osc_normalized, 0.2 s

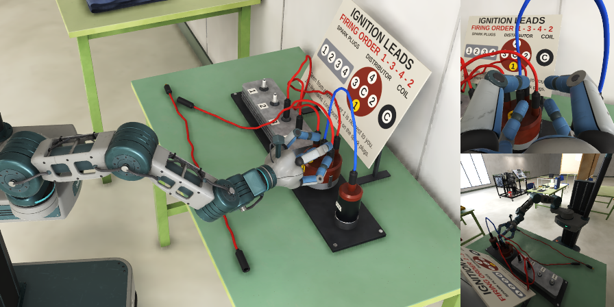R 792 -72 182, 86 52 1, 39 -63 -67, 41, tips 0 -30 157, 29 0 157, 0 30 157, -36 0 158. Base. Camera 477 -1246 1204, 6 75 -65, 100 -8 0

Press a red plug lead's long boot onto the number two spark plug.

[-0.205, -0.044, 0.081, -0.250, 0.076, 0.033, 0.45, 0.000, 0.000, 0.000, 0.000, 0.000, 0.000, 0.000, 0.000, 0.000, 0.039, 0.000, -0.007, 0.000, 0.000, 0.000]
